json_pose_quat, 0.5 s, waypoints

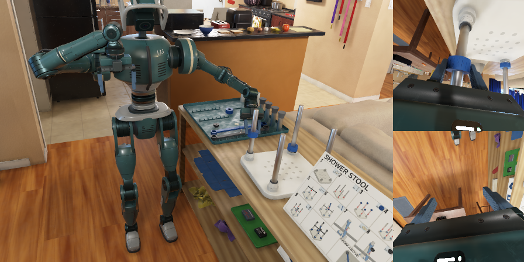R 377 -178 478, 0 0 -100, 0 100 0, 110. L 392 453 185, 66 -22 -71, 31 95 -1, 51. Base. Camera 1525 -317 909, -81 33 -48, 36 93 4
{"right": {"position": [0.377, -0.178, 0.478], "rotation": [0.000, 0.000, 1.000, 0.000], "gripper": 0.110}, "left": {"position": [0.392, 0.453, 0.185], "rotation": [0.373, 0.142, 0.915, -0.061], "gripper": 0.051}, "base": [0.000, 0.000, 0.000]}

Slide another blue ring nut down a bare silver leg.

{"left": {"position": [0.391, 0.451, 0.097], "rotation": [0.373, 0.142, 0.915, -0.060], "gripper": 0.041}}
